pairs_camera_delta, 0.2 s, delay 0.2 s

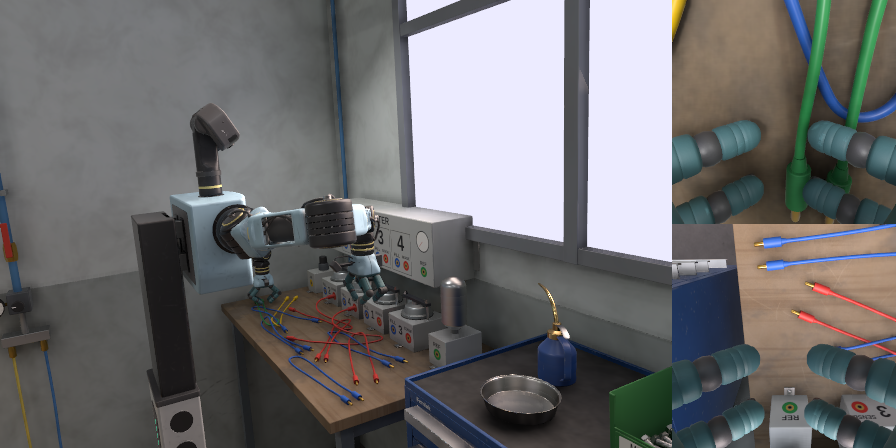R 76 205 1318, 7 98 17, -44 -12 89, 23, tips 19 -20 109, 19 20 109, -19 20 109, -19 -20 109. L -294 336 2139, 7 99 15, -95 11 -30, 23, tips 19 20 109, 19 -20 109, -19 -20 109, -19 19 107. Base. Camera 674, -7 -98 -17

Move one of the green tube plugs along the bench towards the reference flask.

R: position x=+1 y=+0 z=+1 rotation rx=-0.1 ry=+0.0 rz=+0.0 grip=+1 thumb thumb_x=+0 thumb_y=+0 thumb_z=+0 index index_x=+0 index_y=+0 index_z=+0 middle middle_x=+0 middle_y=+0 middle_z=+0 ring ring_x=+0 ring_y=+0 ring_z=+0 | L: position x=+13 y=+10 z=+5 rotation rx=+0.0 ry=+0.1 rz=-0.1 grip=-1 thumb thumb_x=+0 thumb_y=+1 thumb_z=+0 index index_x=+0 index_y=-1 index_z=+0 middle middle_x=+0 middle_y=-1 middle_z=+0 ring ring_x=+0 ring_y=+1 ring_z=+3 | base forward=+0 left=+0 turn_left=+0.0
